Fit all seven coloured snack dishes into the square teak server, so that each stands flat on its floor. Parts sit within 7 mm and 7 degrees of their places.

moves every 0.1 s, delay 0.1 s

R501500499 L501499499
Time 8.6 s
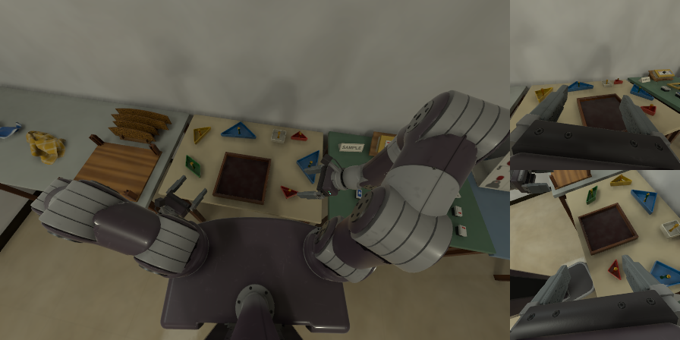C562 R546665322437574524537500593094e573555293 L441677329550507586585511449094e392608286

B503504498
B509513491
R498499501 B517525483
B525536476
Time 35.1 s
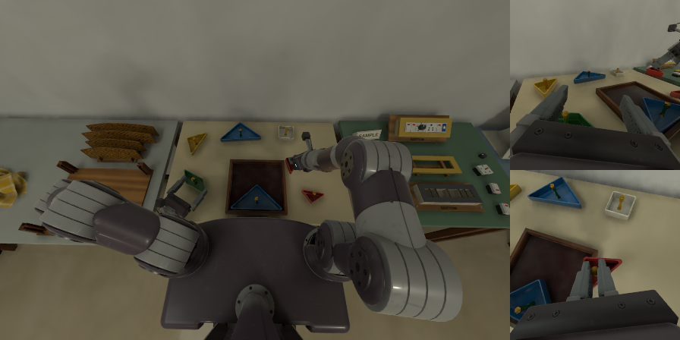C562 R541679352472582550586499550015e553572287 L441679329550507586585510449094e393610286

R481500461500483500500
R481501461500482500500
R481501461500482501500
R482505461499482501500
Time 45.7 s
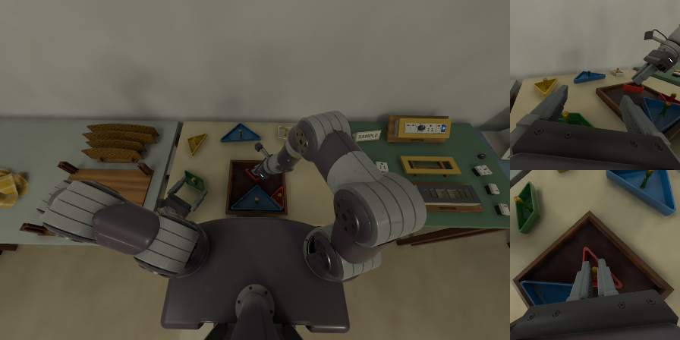C562 R502691349456585530557501582015e536577308 L441679329550507586585510449094e393610286

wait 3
R502500498
R503501497
R503503498
R502505499
R501505499
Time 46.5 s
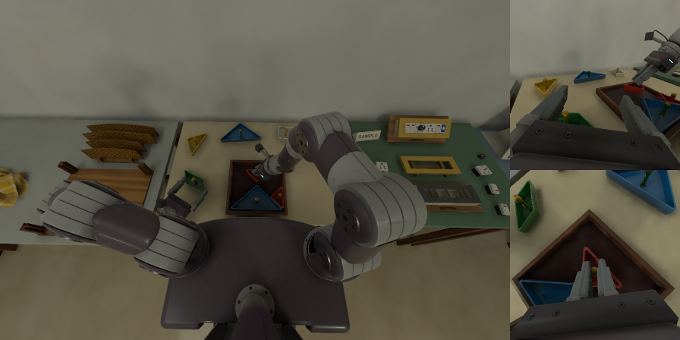C562 R503692349456585530557501582015e536579308 L441679329550507586585510449094e393610286

R501504499
R501504499
R501505499
R501505499
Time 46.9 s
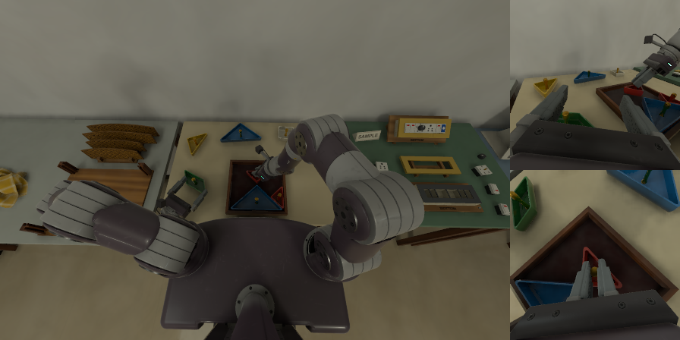C562 R503694349456585530557501582015e536580308 L441679329550507586585510449094e393610286

R501504499
R501505499
R501505499
R501504499
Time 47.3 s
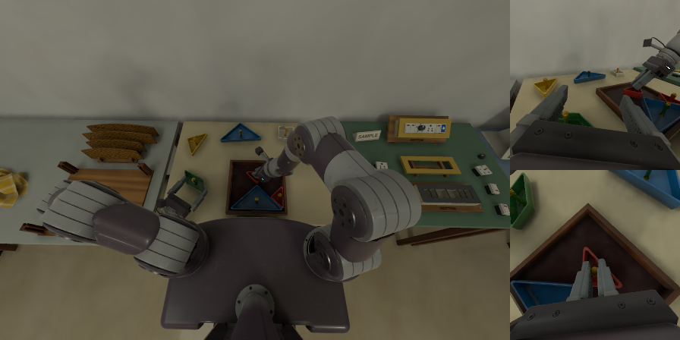C562 R503697349456585529557501582015e536583309 L441679329550507586585510449094e393610286

R502504499
R501504500
R501503500500500500531
hold
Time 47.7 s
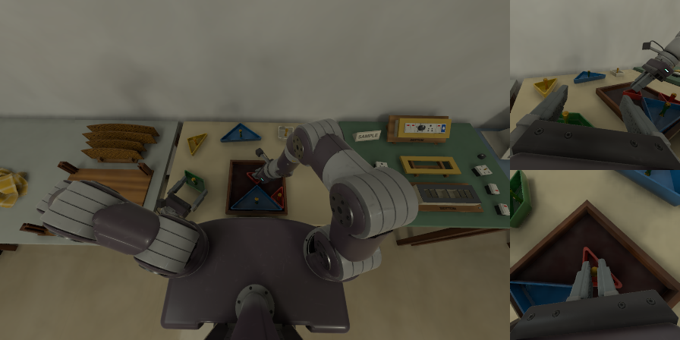C562 R503699349456585530557501582015e536585310 L441679329550507586585510449094e393610286

R501500499
hold
hold
R501499499
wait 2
R501491499
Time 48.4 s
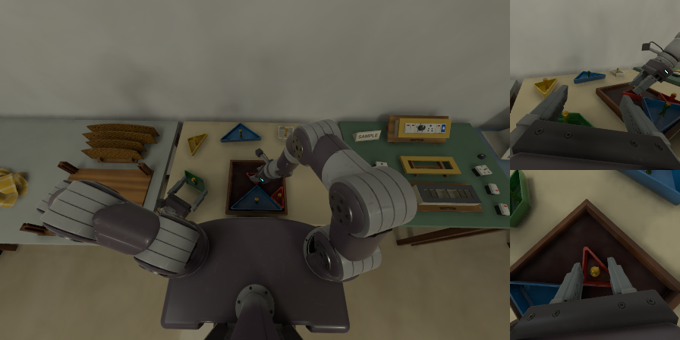C562 R503700349456585529557501582046e536585310 L441679329550507586585510449094e393610286

R502482500
R504475503
R507471509500502501500
R514476520500504501500
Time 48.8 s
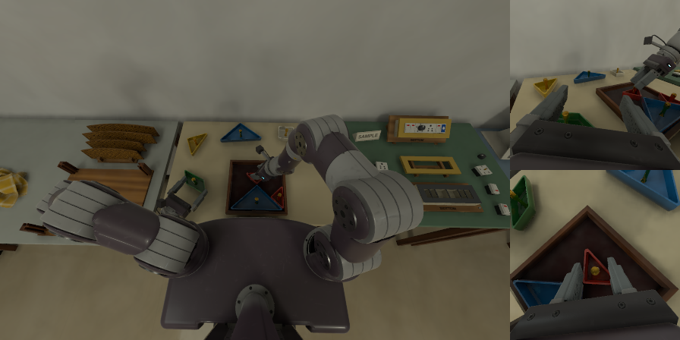C562 R504692350456585530558501582046e537576308 L441679329550507586585510449094e393610286

R521484531501506501500
R526493538501508501500
R528498541501509500500
R528499541501509500500
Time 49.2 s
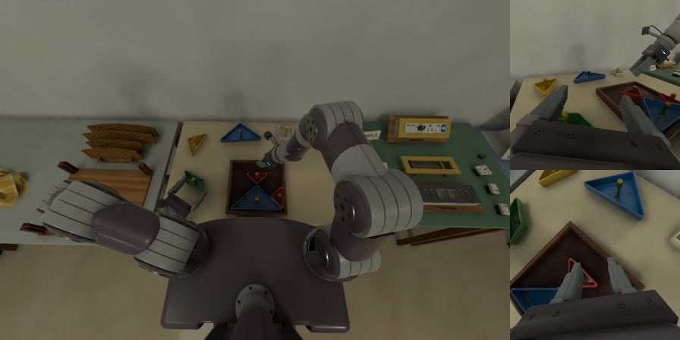C562 R512686362458584534564501577046e542574313 L441679329550507586585510449094e393610286

R529498542501509501500
R529499542501509501500
R529499541501509500500
R529499541501509500500
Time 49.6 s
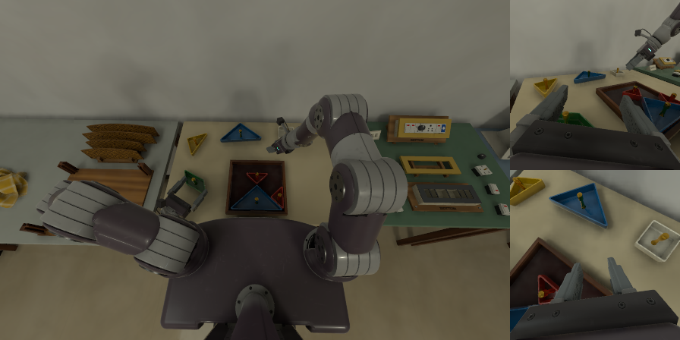C562 R525686383462583540575502566046e550579324 L441679329550507586585510449094e393610286

R529498542502509500500
R528499541502509500500
R528500540501509500500
R526505537501508500500
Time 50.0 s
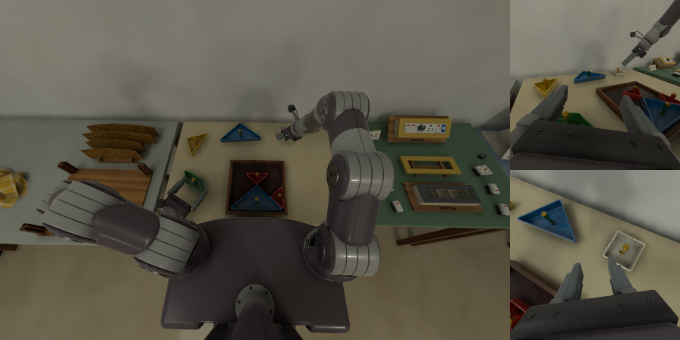C562 R538686401468583546583501556046e555585332 L441679329550507586585510449094e392610285

R522509532502507500500
R514509520
R506507509501502500500
R502504503
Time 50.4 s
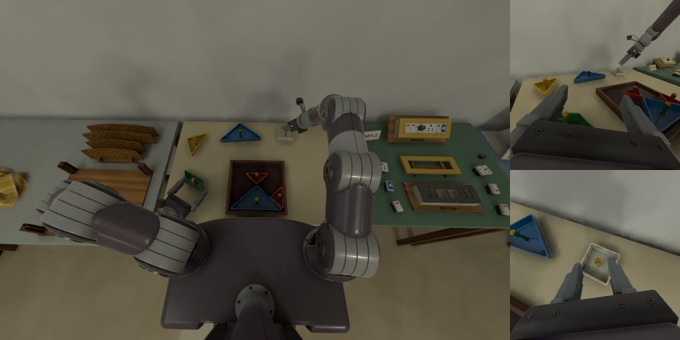C562 R545690412471582549587501550046e558592335 L441679329550508586585510449094e392610285

R501502500
R501500500
hold
hold
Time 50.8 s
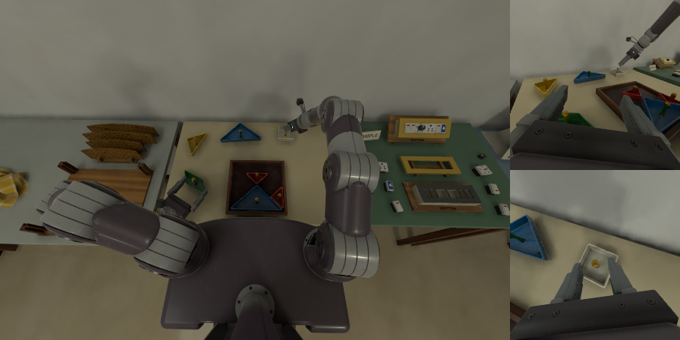C562 R546691413472582549587501549046e558594336 L441679329550507586585511449094e392610285

hold
R497508503
R494517508
R494520508
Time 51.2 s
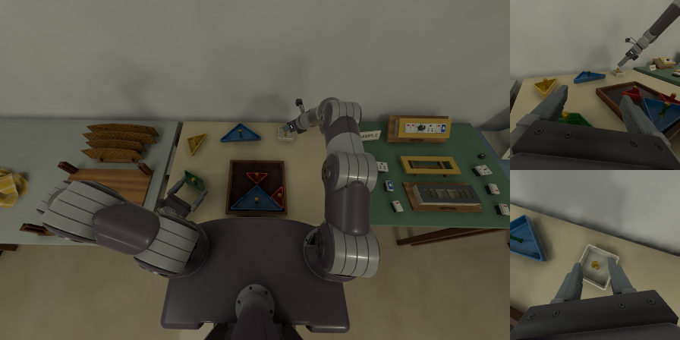C562 R544695415472582549587501549046e557598337 L441679329550507586585511449094e392610285

R496519506501501500500
R498514503
R499507500
R500502499
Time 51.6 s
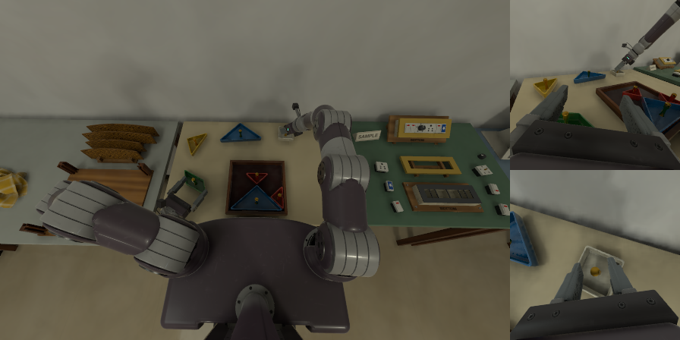C562 R543701417472582550588500548046e556605338 L441679329550507586585510449094e392610285

hold
hold
R501499499500500500460
R501499499500500500460
R501499499500500500465
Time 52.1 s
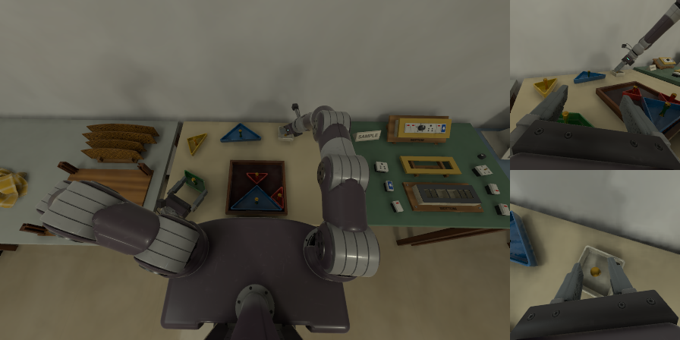C562 R543702417472582550588500548035e556606338 L441679329550507586585510449094e392610285

hold
hold
hold
R500491499
R500482497
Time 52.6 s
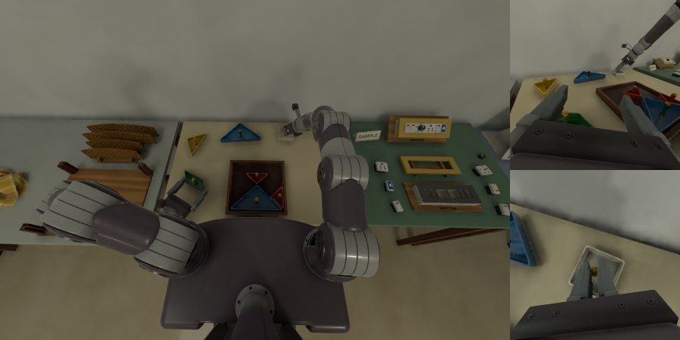C562 R543701417472582550588500548015e556604338 L441679329550507586585510449094e392610285

R497471490500497501500
R494464480500494501500
R491462469500491500500
R487466461499488500500
